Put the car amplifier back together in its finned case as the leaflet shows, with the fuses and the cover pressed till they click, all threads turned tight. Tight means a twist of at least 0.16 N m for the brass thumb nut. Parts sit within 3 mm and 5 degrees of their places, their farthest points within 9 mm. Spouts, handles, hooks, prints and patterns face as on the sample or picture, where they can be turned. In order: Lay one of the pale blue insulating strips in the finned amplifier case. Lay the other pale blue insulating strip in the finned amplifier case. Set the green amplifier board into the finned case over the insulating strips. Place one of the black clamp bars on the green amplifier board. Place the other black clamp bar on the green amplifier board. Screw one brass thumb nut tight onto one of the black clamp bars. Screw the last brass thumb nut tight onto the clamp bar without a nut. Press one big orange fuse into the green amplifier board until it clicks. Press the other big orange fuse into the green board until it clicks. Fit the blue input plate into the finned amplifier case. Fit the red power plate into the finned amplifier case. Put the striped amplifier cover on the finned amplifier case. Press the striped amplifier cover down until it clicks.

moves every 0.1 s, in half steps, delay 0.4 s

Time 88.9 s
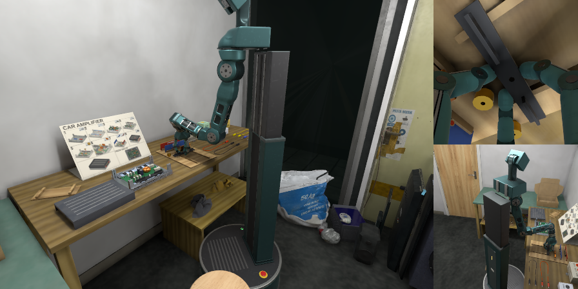C521 R445638583500600500475500403029t500480652i523513653m482511652e497594536

R472428469511498516500m504500498
R460442454514498523500m503500499
R449462445516498528500m503500499
R445478440513498529500m504500499
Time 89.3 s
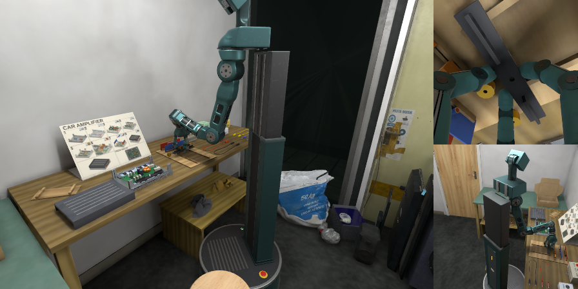C521 R443629582497600502475501403028t500480652i523513653m482510651e496594536

R439488439508496526500m504501500
R432496435500496516500t500502500i492496497m504501500
R425498428495496509500m504501499
R422500424492494505500m504501499
